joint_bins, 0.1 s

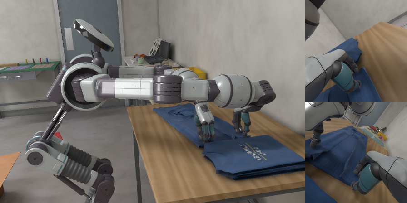R joints 136 51 -111 61 140 -82 -95, 830 -420 33, 0 0 -100, -13 99 0, 28, tips 22 33 153, 29 82 154, 6 82 154. L joints 122 -8 -88 79 83 -54 6, 624 -444 30, -1 0 -100, -14 99 0, 28, tips 21 -34 153, 30 -82 154, 6 -82 155. Torso joints 271. Base. Camera 153 -1670 608, 18 94 -28, 98 -20 -5

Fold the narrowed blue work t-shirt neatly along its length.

127 128 128 127 128 128 127 61 128 128 128 128 128 128 128 128 128 128 128 128 128 128 128 128 59 128 128 128 128 128 128 128 128 128 128 128 128 128
